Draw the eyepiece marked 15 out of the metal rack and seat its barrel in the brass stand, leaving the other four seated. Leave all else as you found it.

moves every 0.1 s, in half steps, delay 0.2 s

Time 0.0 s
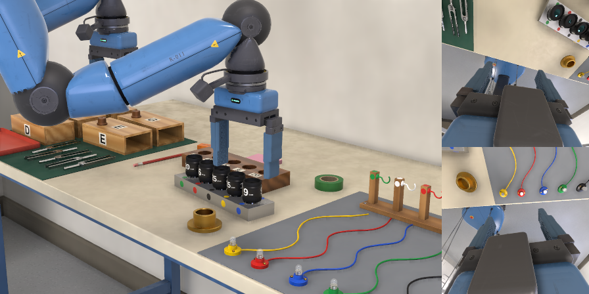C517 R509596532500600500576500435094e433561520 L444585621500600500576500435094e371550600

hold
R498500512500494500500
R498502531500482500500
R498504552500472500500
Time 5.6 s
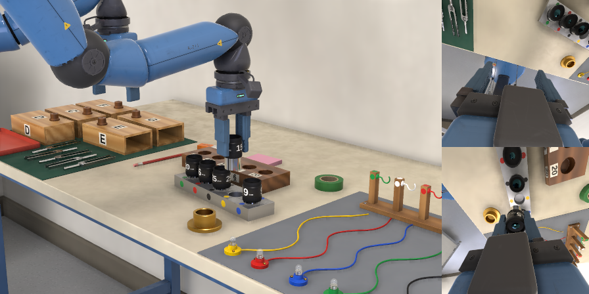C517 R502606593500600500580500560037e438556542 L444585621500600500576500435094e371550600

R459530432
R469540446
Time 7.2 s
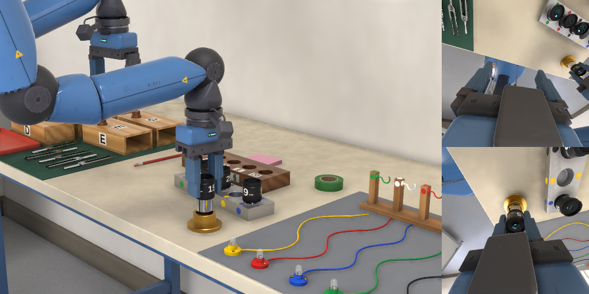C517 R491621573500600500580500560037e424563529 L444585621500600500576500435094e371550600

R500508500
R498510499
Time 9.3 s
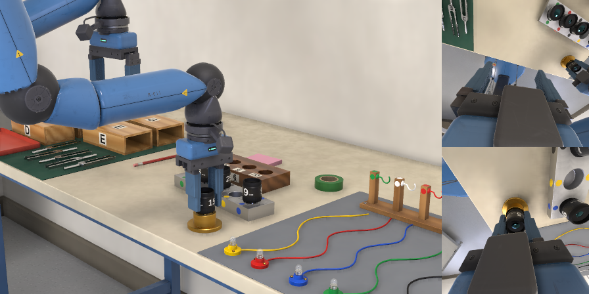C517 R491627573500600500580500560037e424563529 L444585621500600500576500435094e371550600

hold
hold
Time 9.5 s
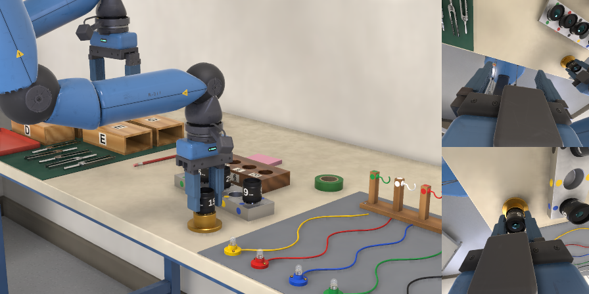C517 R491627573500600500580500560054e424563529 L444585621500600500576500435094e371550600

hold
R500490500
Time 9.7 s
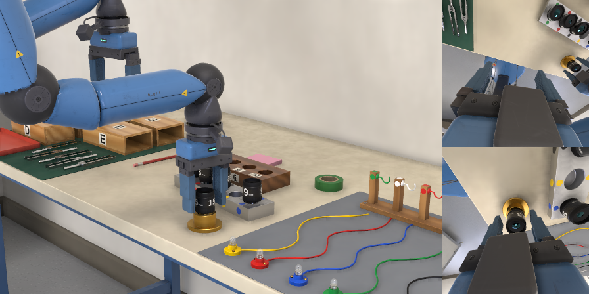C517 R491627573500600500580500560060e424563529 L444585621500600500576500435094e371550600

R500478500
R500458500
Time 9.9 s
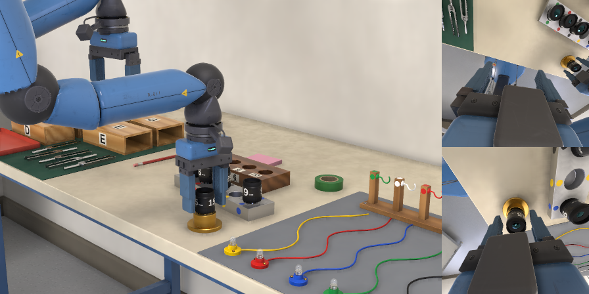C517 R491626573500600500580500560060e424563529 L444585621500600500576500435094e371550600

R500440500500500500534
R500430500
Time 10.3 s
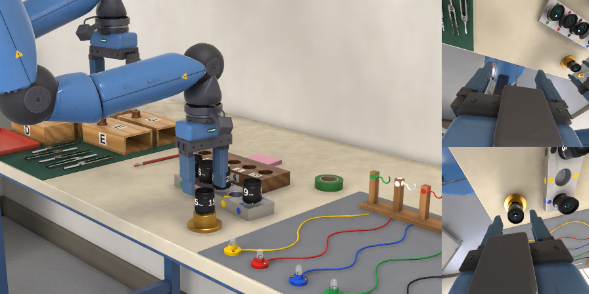C517 R491614573500600500580500560060e424563529 L444585621500600500576500435094e371550600

R500444500
R500458500
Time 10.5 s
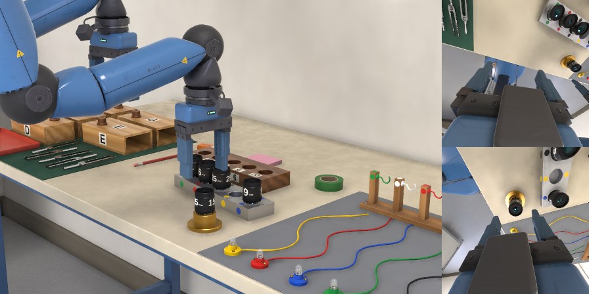C517 R491607573500600500580500560083e425563530 L444585621500600500576500435094e371550600

R500470500
R500482500
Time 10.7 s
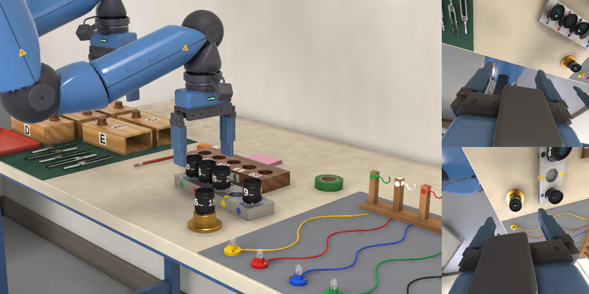C517 R491602573500600500580500560094e426563530 L444585621500600500576500435094e371550600

hold
hold
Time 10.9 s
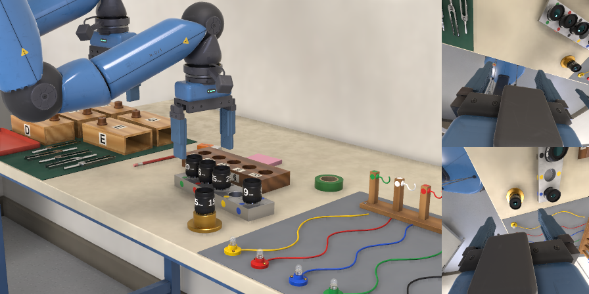C517 R491600573500600500580500560094e426562530 L444585621500600500576500435094e371550600

hold
hold
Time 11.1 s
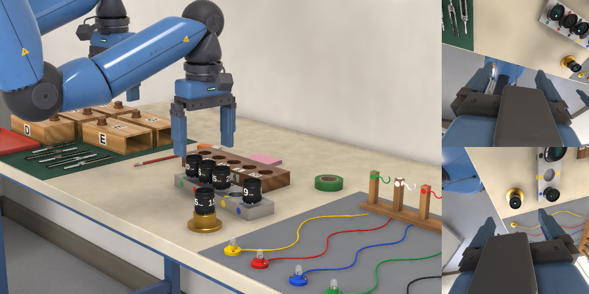C517 R491599573500600500580500560094e426562531 L444585621500600500576500435094e371550600

hold
hold
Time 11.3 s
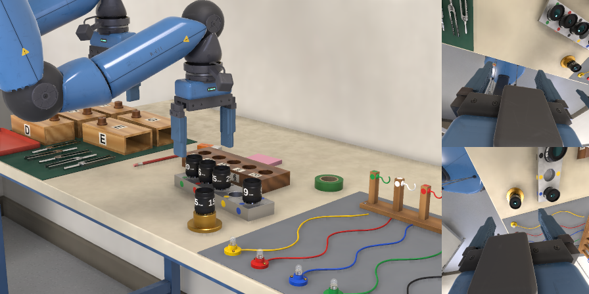C517 R491600573500600500580500560094e426562531 L444585621500600500576500435094e371550600

hold
hold
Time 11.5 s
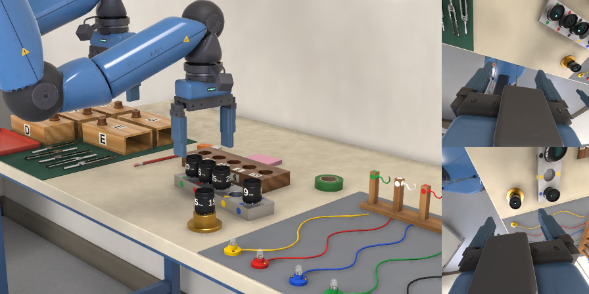C517 R491600573500600500580500560094e426562531 L444585621500600500576500435094e371550600

hold
hold
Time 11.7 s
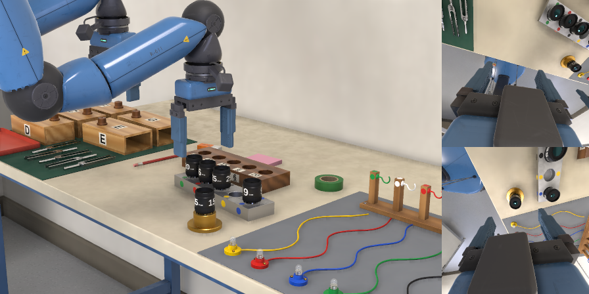C517 R491600573500600500580500560094e426562531 L444585621500600500576500435094e371550600

done
